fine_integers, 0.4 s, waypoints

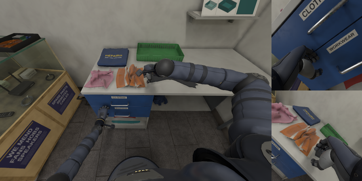R 548 -199 517, 18 0 -98, 98 0 18, 31, tips 15 24 124, 21 70 125, 4 70 125, -12 70 121, -28 73 109. L 599 114 156, 56 -14 -82, -79 21 -58, 30, tips 15 -23 124, 21 -70 125, 4 -67 124, -12 -70 121, -28 -73 109. Base. Head -14 49. Camera 124 -19 924, 64 -16 -75, -25 -97 0
54845,-19862,51659,21261,21296,1897,3100,1486,2390,12399,2069,6982,12519,379,6996,12511,-1250,7022,12135,-2780,7280,10877,59888,11377,15637,-16330,21265,-6735,3022,1491,-2324,12430,2124,-6989,12523,427,-6701,12412,-1228,-7003,12127,-2785,-7274,10897,0,0,0,-2503,8509

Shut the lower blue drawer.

55019,-19881,51527,21274,21310,1883,3104,1498,2367,12402,2066,6987,12517,382,7002,12508,-1247,7027,12132,-2772,7286,10874,60249,11262,15684,-16384,21307,-6735,3746,1505,-2341,12508,2120,-6951,12588,435,-8104,12746,-1226,-6928,12124,-2780,-7290,10897,0,0,0,-2511,8506
